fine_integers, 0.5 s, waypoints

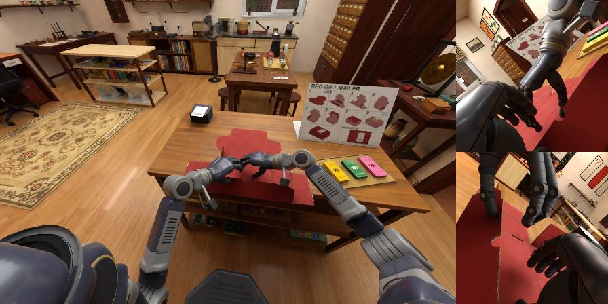R 536 -22 848, 12 35 -93, 28 89 37, 46, tips 15 19 124, 21 80 125, 4 80 125, -12 80 122, -27 82 109. L 469 39 897, 40 -35 -85, -64 56 -53, 44, tips 14 -20 124, 21 -80 125, 4 -80 125, -12 -80 122, -27 -82 109. Base. Camera 111 12 1392, 70 10 -71, 14 -99 0
53622,-2191,84774,4635,29887,5735,4598,1510,1863,12382,2096,7959,12531,408,7963,12481,-1240,8012,12172,-2735,8192,10926,46885,3947,89734,-11673,25668,-7436,4441,1439,-2015,12364,2096,-7959,12532,411,-7954,12480,-1244,-8016,12164,-2737,-8192,10927,0,0,0

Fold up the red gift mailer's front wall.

53337,-2127,83667,4615,29947,5761,7004,1895,-574,12294,2094,7973,12533,408,7977,12484,-1243,8087,12169,-2734,8195,10925,40401,10917,88725,-14242,24899,-5735,5010,1487,-1421,12380,2095,-7973,12534,411,-7967,12484,-1245,-8003,12162,-2735,-8194,10925,12,2,0
